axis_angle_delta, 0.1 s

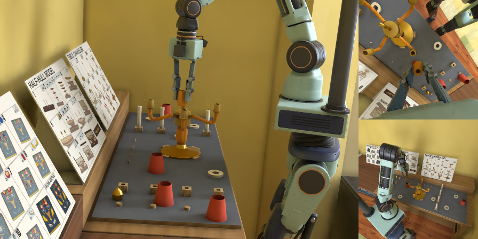R 407 170 1071, 0 1 -100, -97 24 0, 29. Base. Camera 8 1759 1418, 24 -94 -26, -96 -26 6

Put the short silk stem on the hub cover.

position: 1.2 -4.9 1.3; rotation: -0.67 0.21 -0.71 0.7; gripper: 2.2
base: 0.0 0.0 0.0
